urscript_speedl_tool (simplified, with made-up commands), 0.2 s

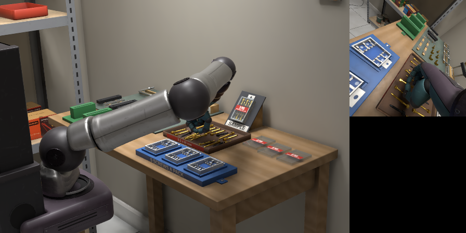R 53 620 1639, 8 99 -10, -68 13 72, 0, tips 17 39 106, 19 54 108, 6 44 68, -10 40 61, -21 40 55. Base. Camera 653, -1 32 95, 100 4 0

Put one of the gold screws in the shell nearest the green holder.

speedl(in_tool([0.204, 0.035, -0.049, -0.09, 0.12, 0.11]), a=5)
rq_move(255)
set_thumb([0.000, 0.000, 0.000])
set_index([0.000, 0.000, 0.000])
set_middle([0.000, 0.000, -0.006])
set_ring([0.000, 0.000, -0.009])
set_little([-0.002, -0.001, -0.008])
set_base([0.000, 0.000, 0.00])
